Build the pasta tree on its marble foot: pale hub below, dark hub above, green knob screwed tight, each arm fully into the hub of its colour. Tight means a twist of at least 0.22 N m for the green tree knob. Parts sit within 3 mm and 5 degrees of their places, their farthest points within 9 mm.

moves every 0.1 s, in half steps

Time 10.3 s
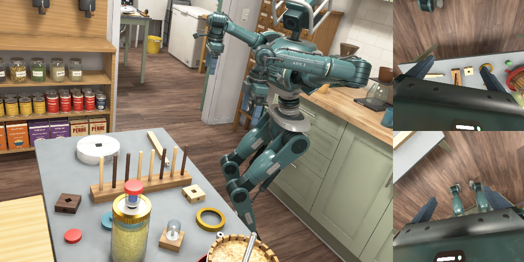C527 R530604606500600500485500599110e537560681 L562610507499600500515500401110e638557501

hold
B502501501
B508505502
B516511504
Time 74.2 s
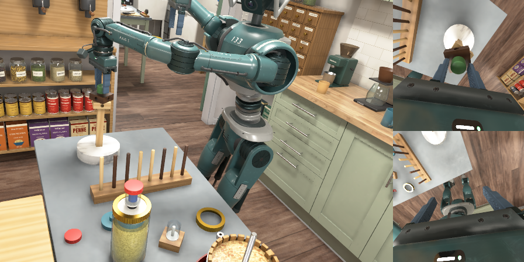C527 R487558562500600500471500596110e476525633 L430611520500600501432499573044e498562487

L500500500499398499500
L500500500499398499500
L500500500500396500500e499496499
L500502500500396500500
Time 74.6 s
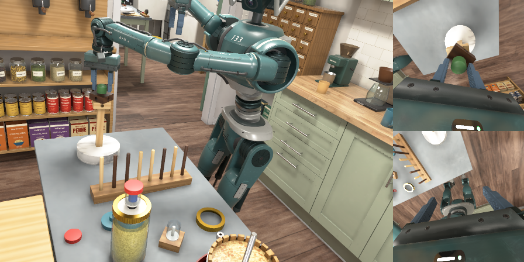C527 R487558562500600500471500596110e475524633 L430610520500600501400500493044e498562487

L500502500500396500500
L501502501499396499500
Re501500499 L500498500499394499500e500494500
L500500500500396500500
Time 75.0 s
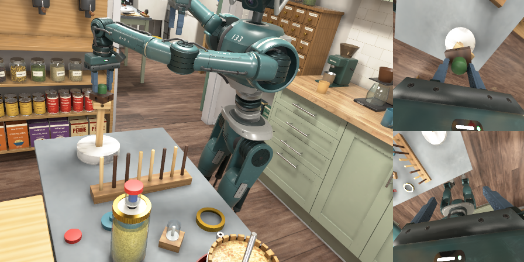C527 R487558562500600500471500596110e475524633 L430611520500600500435500424044e498562487

L500498497500396500500
L501500499500396500500
L500502500500396500500e500498500
L499500501500396500500
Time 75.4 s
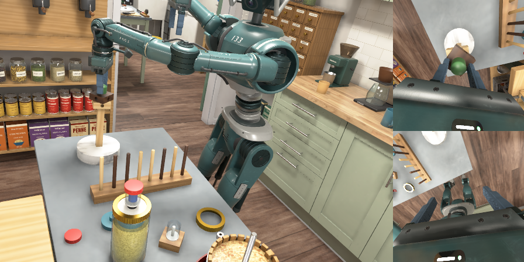C527 R487558561500600500471500596110e476524633 L431611520500600501499501400044e498562487

L499498501499396499500
L500498500500396500500
L501502499500396500500
L501500499500394500500e501496496
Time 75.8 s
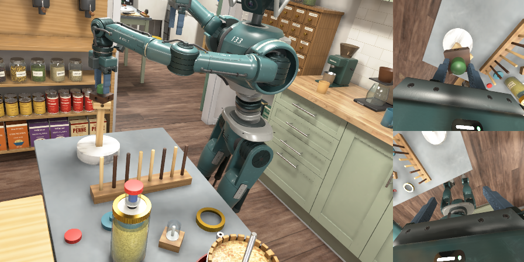C527 R487558561500600500471500596110e476525633 L431611520500600500578500437044e498563487

L499500501500396500500
L499500501500398500500
L501500501500408500500
L501500499499422499500
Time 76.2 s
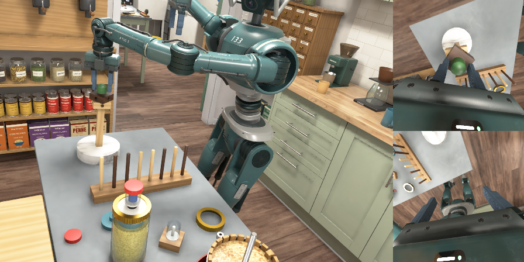C527 R487558562500600500471500596110e476525633 L431611520500600500600500506044e498563487

L499500499500450500500
L499500501500482500500
hold
L500500500500500500460
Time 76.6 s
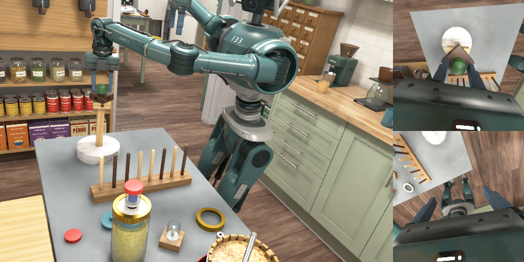C527 R487558562500600500471500596110e476525633 L430611520500600500598500521044e498563487

L500500500500500500460
L500500500500500500460
hold
hold
hold
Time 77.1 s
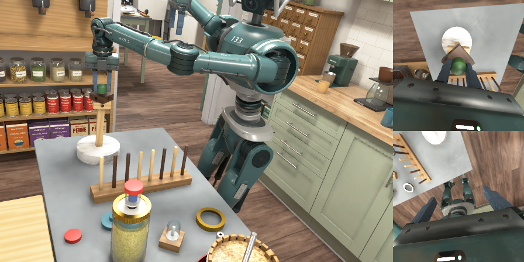C527 R487558562500600500471500596110e476525633 L430611520500600500598500521033e498563487

L500500500500528500500e501492499
L500500500500556500500
L500500500500578500500
L500500500501594501500
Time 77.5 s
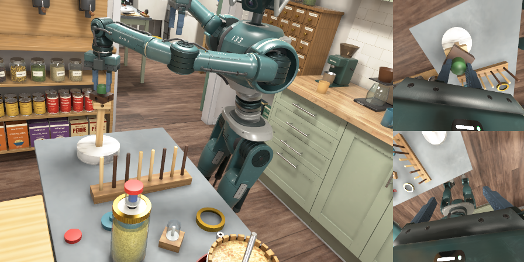C527 R487558562500600500471500596110e476524633 L430611520500600500599500483033e498563488

L500500500501600501500
L500500500501604501500e501496496
L499500501501604501500
L499500501501604501500
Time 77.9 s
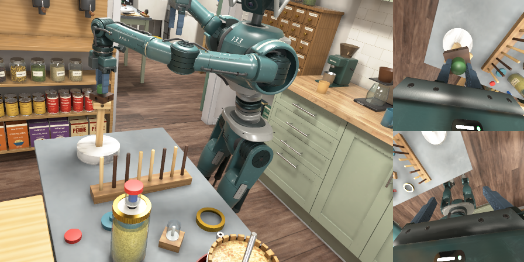C527 R487558562500600500471500596110e476525633 L431611520500600500558500419033e498562487

L499500501503602500500
L500500503503604500500e499498499
L500500503503602500500
L500500503503602500500
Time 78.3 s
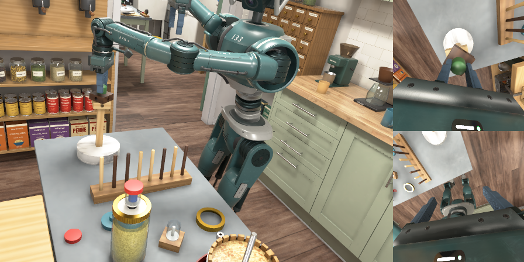C527 R487558561500600500471500596110e475524633 L430611520500600499484499401033e498562487

L500500503503604500500
L500500503504604499500
Re501500499 L501500501504602499500e501496499
L501502501503602497500
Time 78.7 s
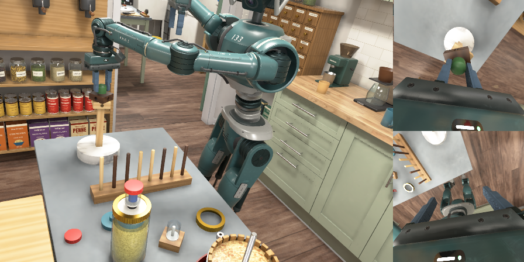C527 R487558562500600500471500596110e475524633 L430611520499600499425499434033e498562487

L501502501503604497500
L503502503503604497500
L501502501501604499500
L503502500501604499500e500496500
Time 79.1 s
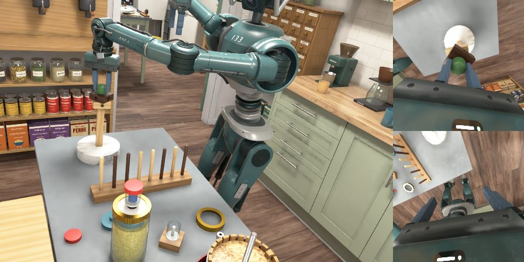C527 R487558561500600500471500596110e476524633 L430611520499600500400499507033e498563487

L501502501501604499500
L500502500500604500500
L500502500500602500500
L500500500501602501500
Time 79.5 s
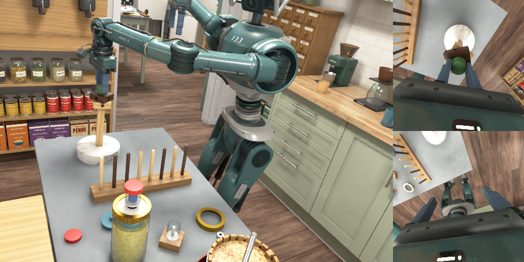C527 R487558562500600500471500596110e476524633 L430611520500600499442501582033e498562488

L500500500503602500500e501496496
L500500500503600500500
L501500501503584500500
L501500501503566500500
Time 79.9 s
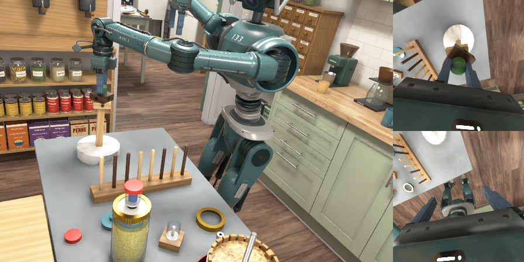C527 R487558562500600500471500596110e475524633 L430611520500600499511501599033e498562487

L500500503503538500500
hold
hold
L501500501504500499511
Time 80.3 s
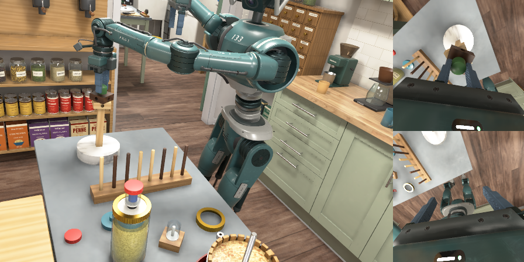C527 R487558561500600500471500596110e475524633 L430611520500600498527502596033e498562487

hold
hold
hold
L499500499501496501500
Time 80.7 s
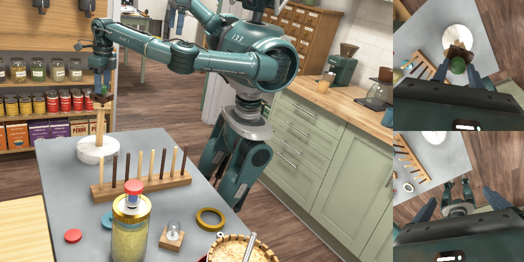C527 R487558562500600500471500596110e475524634 L431611520500600500528500596044e498562487

L500500500500484500500
L501500501500466500500
L501500501500436500500e501494499
L500500500500410500500
